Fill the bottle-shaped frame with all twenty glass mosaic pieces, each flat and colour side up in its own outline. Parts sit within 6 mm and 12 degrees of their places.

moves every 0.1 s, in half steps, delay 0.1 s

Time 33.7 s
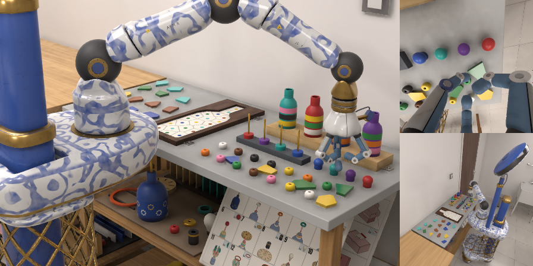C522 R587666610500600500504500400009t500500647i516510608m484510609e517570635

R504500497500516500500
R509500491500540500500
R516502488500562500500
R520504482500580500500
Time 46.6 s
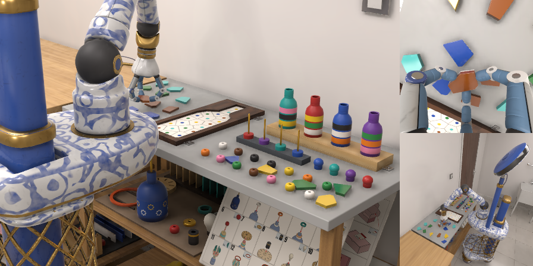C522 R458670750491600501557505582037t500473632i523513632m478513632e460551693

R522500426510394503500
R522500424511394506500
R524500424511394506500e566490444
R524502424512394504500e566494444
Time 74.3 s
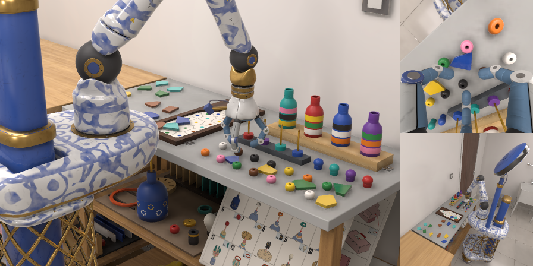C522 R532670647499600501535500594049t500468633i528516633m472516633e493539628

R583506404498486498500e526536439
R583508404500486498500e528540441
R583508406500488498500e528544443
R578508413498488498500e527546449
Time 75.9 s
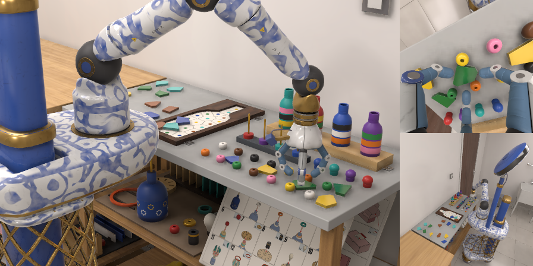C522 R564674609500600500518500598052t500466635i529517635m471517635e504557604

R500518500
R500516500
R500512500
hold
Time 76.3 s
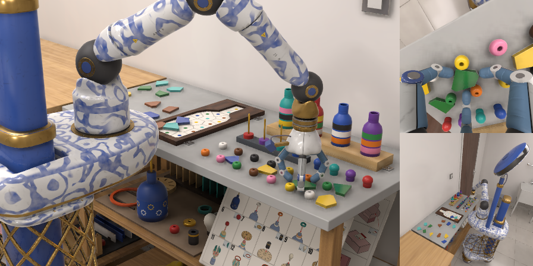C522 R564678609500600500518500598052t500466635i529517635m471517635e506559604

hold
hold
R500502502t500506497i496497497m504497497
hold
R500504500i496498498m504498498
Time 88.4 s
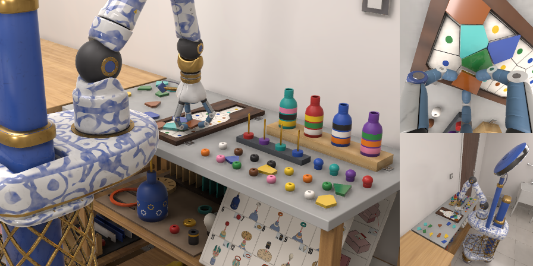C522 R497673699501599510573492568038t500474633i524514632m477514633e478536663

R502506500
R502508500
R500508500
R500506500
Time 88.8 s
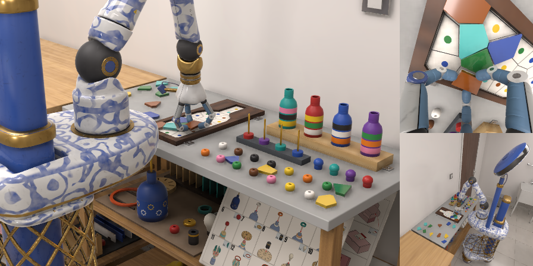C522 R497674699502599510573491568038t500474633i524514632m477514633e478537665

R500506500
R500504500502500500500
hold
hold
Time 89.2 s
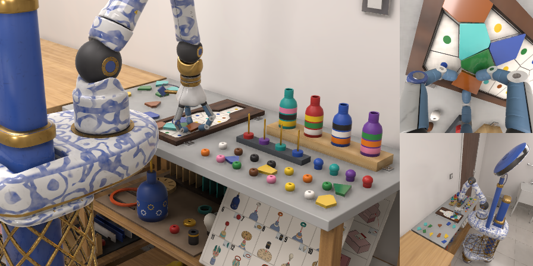C522 R497675699502599511573491568038t500474633i524514632m477514633e479538665

Ri497499499m503499499
Rt500501500i499500500m501500500
Rt500499500i501500500m499500500
Rt500498500i501501500m499501500
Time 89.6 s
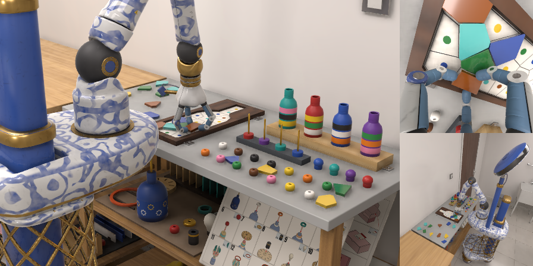C522 R497675699502599511573491568038t500474633i524514633m477514633e479538665

Rt500498500i502501500m498501500
Rt500497500i502501500m498501500
R502500502t500497500m497501500
R505500505
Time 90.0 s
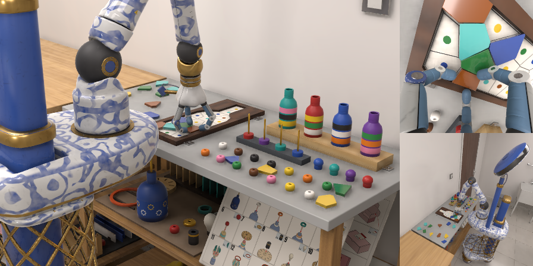C522 R497675699502599511573491568043t500471633i526515633m475515633e479538665

R505498505
R504498502
R502492502
R500486500
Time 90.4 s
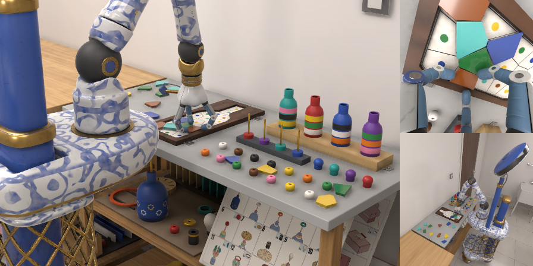C522 R498675700502599511573491568046t500469633i527515633m473516633e479538665

R500484498
R498486500
R495484505498504500500
R486484514496508501500
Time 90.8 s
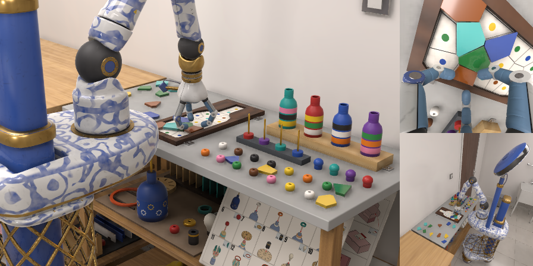C522 R498672700502599511573491568046t500469633i527515633m473516633e478536663

R467490534494518503500
R448496558492530503500
R430502578492540503500
R421504585494544503500
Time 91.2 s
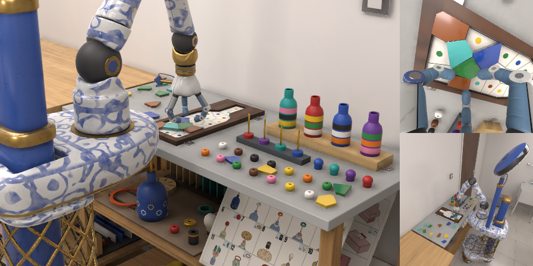C522 R491670707502600506582495557046t500469633i527515633m473516633e471536669

R416506588496546503500
R416506588498546504500
R423506581498544502500
R435504568496538501500
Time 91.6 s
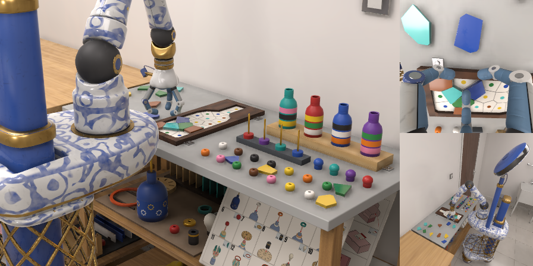C522 R474671726501600502596499527046t500469633i527515633m473516633e457540683

R456504545498524502500
R477502523500512500500
R491500509502506500500
hold
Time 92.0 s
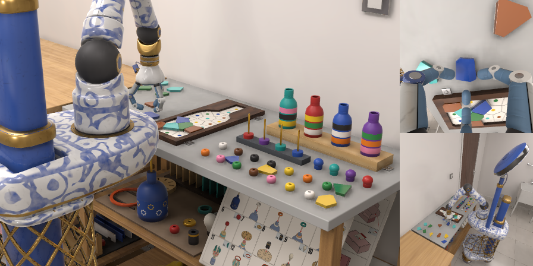C522 R464672737500600499600500508046t500469633i527515633m473516633e449544690

hold
hold
R502506500t500497502i503502503m497502503
R502514500500498500500t500496503i504503504m497502504
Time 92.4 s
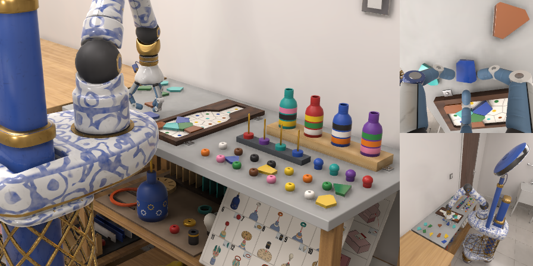C522 R463672737500600500600500506046t500469633i527515633m473516633e449544690

R502520500m497502503
R500524500
R500520500
R500514500
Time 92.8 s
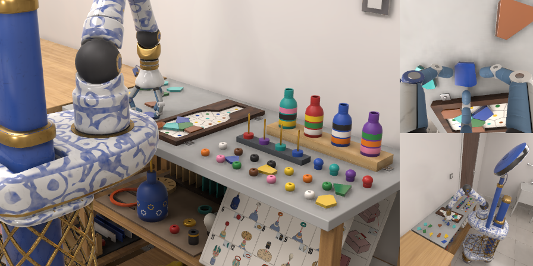C522 R464676737500600500600500507054t500465636i530518637m469518637e450547692

hold
hold
hold
R502502500t500506497i496497496m504498496
R502506500
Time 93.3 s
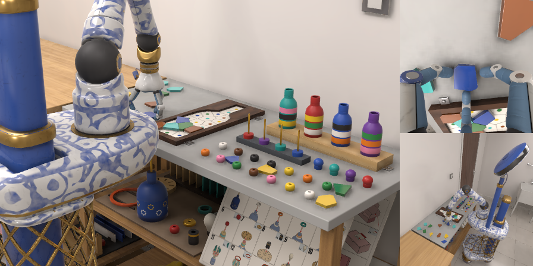C522 R464678737500600500600500507054t500465636i530518637m469518637e450548693

R500508500m504498496
R500506500t500496502i497498499m499500500
R500504500t500496503i499500500m501499500
Rt500500501i498499499m503498499
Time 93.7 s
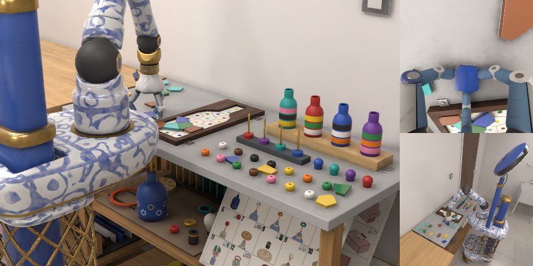C522 R464679737500600500600500507047t500468634i527515633m472516633e450549694

Rt500501501
Rt500502498i497498498m505498498
R500496498i496498498m504498498
R500488498t500502498
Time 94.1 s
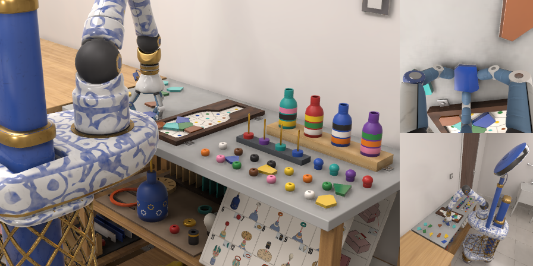C522 R464679737500600500600500507045t500468634i526515632m474515633e450549694

R500482500
R500478500i497499499e506488487
R502468496500494498500e503478478
R508458487501486496500
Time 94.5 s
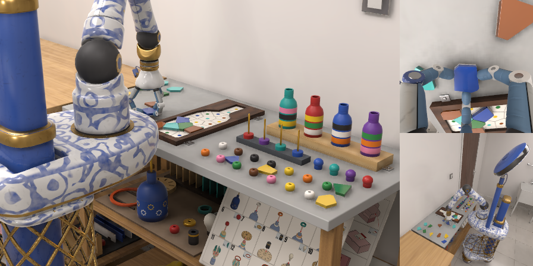C522 R464675737500600500600500508045t500468633i526515632m474515632e450547692

R516466468501464492500
R527482445499440490500
R539494428495418489500
R545500419493406491500
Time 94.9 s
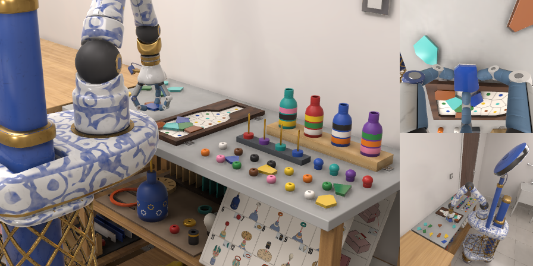C522 R468670728506600501591494540045t500468633i526515632m474515632e451540684

R547504415493402493500
R547504413491400493500
R547506413489400493500
R545508415487404490500
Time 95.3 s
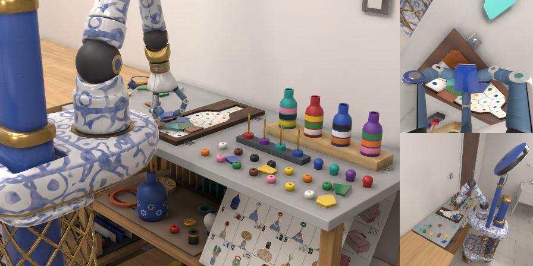C522 R478670710511599502540494592045t500468633i526515632m474515632e458535676

R542508423489412491500
R535504434489424493500
R524502455491448495500
R513502477494474497500
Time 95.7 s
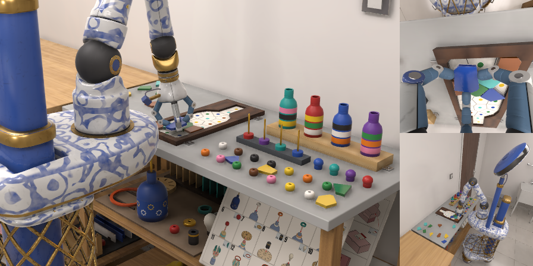C522 R487672694515599503479501598045t500468633i526515632m474515632e463533670

R505502493498490500500
R502500498
hold
hold
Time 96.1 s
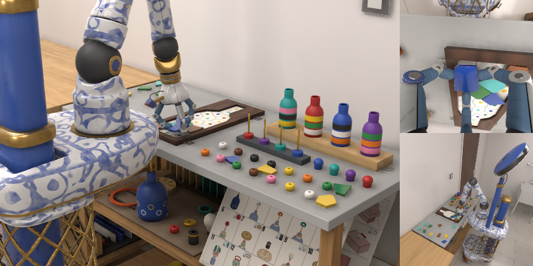C522 R488672693515599502472502596045t500468633i526515632m474515632e464533669

R502504500502502502500
R502508500503500504500i497498499
R502508502503500504500
R500506500
R500506500
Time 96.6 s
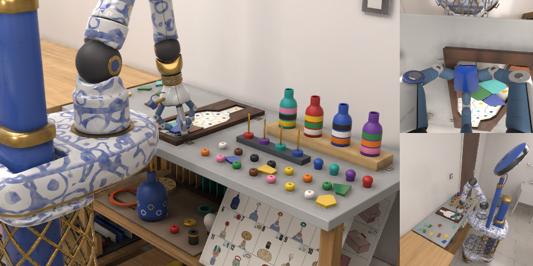C522 R488674693513599504472500596045t500468633i526515632m474515632e466534669

R500508500
R500506500
R500504500
hold
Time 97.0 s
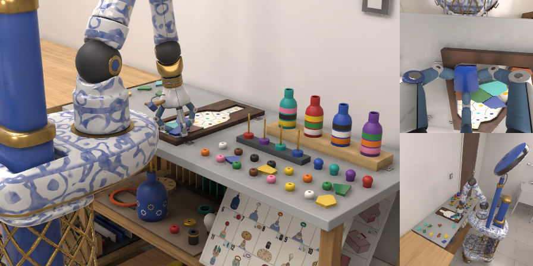C522 R488675693513599504472499596045t500468633i526515632m474515632e466535671

hold
hold
Rt500501500i498499499m501499500
Rt500501500i499500500m501500500
Rt500499500i501501500m499501500
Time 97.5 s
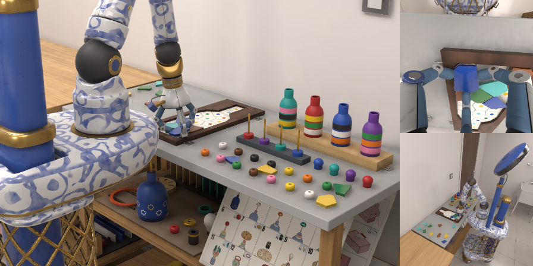C522 R488675693513599504472499596045t500468633i526515632m474515632e466535671

R500498500t500498502i502501500m499501500
R500496500i502501500m498501501
R500494500t500500501i503501502m498501502
R502496498t500500499
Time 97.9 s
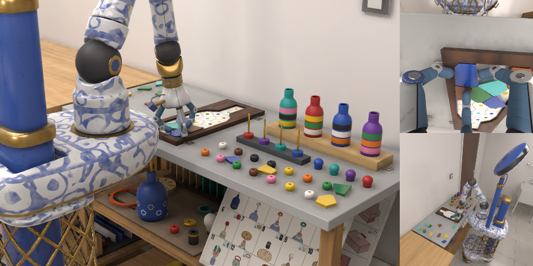C522 R488675693513599504472499596049t500466635i528516633m472516633e466535671

R506498497t500500499i502501502m498501502
R506500499t500499500
R504498501t500499501
R502492500
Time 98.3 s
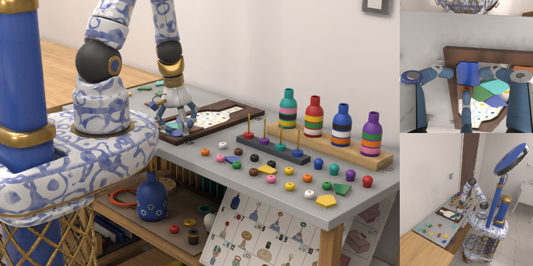C522 R489675693513599504472499596052t500466634i530517635m470517635e467535670

R500486498
R500484498
R502484498
R505484495498498502500
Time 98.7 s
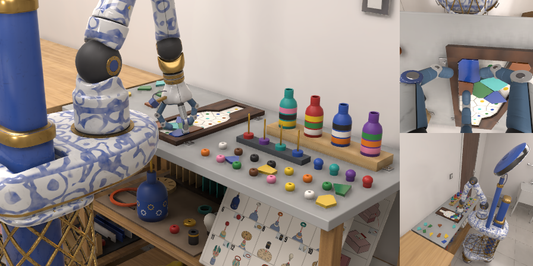C522 R489672692513599504472499596052t500466635i530517635m470517635e467533667

R514484484498496504500
R535490460499494506500
R555496434499492504500
R571500416498490502500
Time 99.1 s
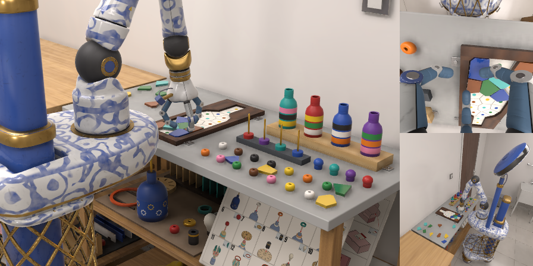C522 R494669686510599504469500595052t500466635i530517635m470517635e472531659

R578500409498488502500
R583500404498486504500
R585498404498486502500
R587498406496486501500
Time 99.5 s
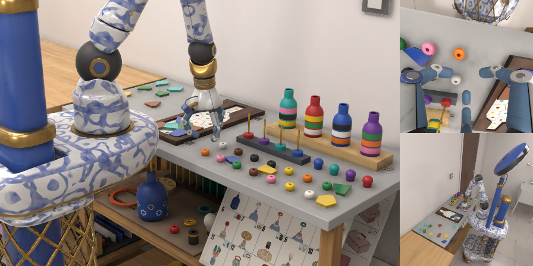C522 R511669667507600503460500592052t500466635i530517635m470517635e482532642

R589500407496488501500
R590500409498488502500
R592498413498486502500
R594498415498486502500
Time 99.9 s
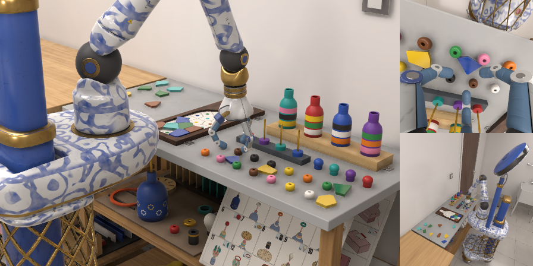C522 R530669647505600502451500587052t500466635i530517635m470517635e490537623

R595500418498488500500e527542429
R597500420498488500500
R599500422498486502500
R601504424498486502500
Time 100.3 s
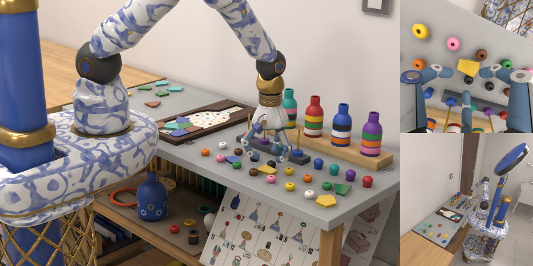C522 R550669629503600502443500582052t500466635i530517635m470517635e496546607

R602508426498486500500
R604510427498486500500
R604512431498488500500
R597512438496488499500
